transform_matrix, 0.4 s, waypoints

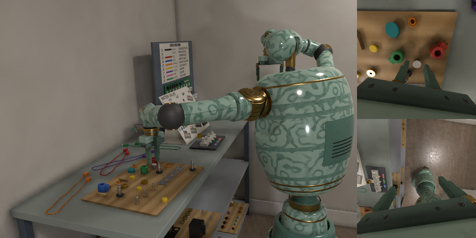R 408 -236 332, 0 0 -100, -57 -82 0, 110. L 405 494 53, 1 0 -100, 33 -95 1, 38. Base. Camera -752 1056 537, 83 -51 -23, -53 -85 -6
right matrix: 0.822 -0.569 0.000 0.408 -0.569 -0.822 0.004 -0.236 -0.002 -0.003 -1.000 0.332; gripper: 0.110
left matrix: 0.946 0.325 0.011 0.405 0.325 -0.946 -0.002 0.494 0.010 0.006 -1.000 0.053; gripper: 0.038
base: 0.000 0.000 0.000

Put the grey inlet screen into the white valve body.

left matrix: 0.946 0.325 0.014 0.405 0.325 -0.946 -0.001 0.494 0.013 0.006 -1.000 0.043
